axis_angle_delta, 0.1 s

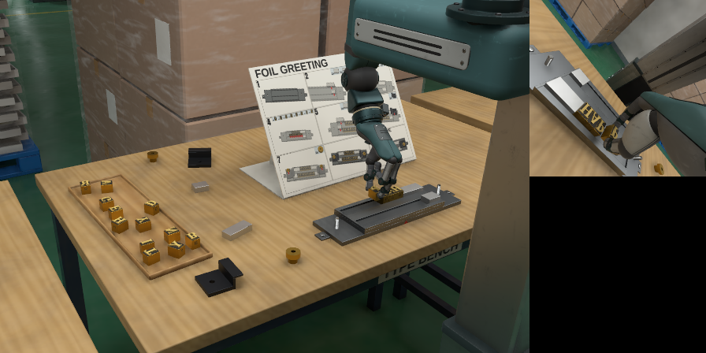R 334 -88 906, 1 20 -98, -100 4 0, 11, tips 15 28 124, 15 65 126, 7 44 66. Base. Camera -449 706 1450, 76 -49 -43, -54 -84 1

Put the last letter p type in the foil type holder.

position: 0.1 0.1 -0.8; rotation: -0.25 -0.33 0.91 0.3; gripper: 0.0; thumb: 0.0 0.5 -0.1; index: 0.1 -0.6 -0.2; middle: 0.0 0.0 0.0
base: 0.0 0.0 0.0
